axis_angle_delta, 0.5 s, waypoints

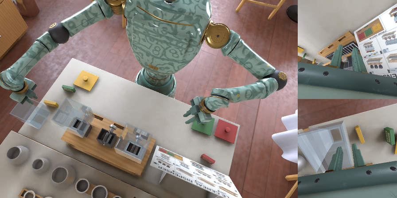R 582 -482 168, 0 -1 -100, -100 0 0, 24. L 395 265 259, 24 -34 -91, 82 57 0, 24. Base. Camera 790 166 1153, -42 -10 -90, -38 92 7

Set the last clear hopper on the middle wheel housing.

right position: 0.0 0.0 -3.5; rotation: 0.46 -0.47 -0.75 0.7
left position: 0.0 0.0 0.0
base: 0.0 0.0 0.0
